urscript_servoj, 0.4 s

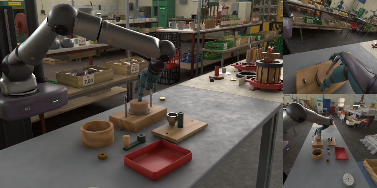R joints -4 58 49 68 -4 87 -85, 426 304 112, -23 -23 -95, -72 70 0, 88, tips 15 -4 124, 23 98 125, 6 100 125, -10 40 66, -21 39 60. Torso joints 597. Base. Camera 1155 -554 446, -62 74 -28, 77 64 -1
servoj([-0.0708, 1.0200, 0.8590, 1.1857, -0.0694, 1.5128, -1.4870])
rq_move(21)
set_thumb([0.015, -0.004, 0.124])
set_index([0.023, 0.098, 0.125])
set_middle([0.006, 0.100, 0.125])
set_ring([-0.010, 0.040, 0.066])
set_little([-0.021, 0.039, 0.060])
set_torso([0.597])
set_base([0.000, 0.000, 0.0000])

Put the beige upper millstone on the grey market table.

servoj([-0.0735, 1.0622, 0.8407, 1.2044, -0.0892, 1.4616, -1.5100])
rq_move(47)
set_thumb([0.015, 0.004, 0.127])
set_index([0.023, 0.092, 0.126])
set_middle([0.006, 0.094, 0.126])
set_ring([-0.010, 0.041, 0.064])
set_little([-0.021, 0.039, 0.058])
set_base([0.000, 0.000, -0.0001])
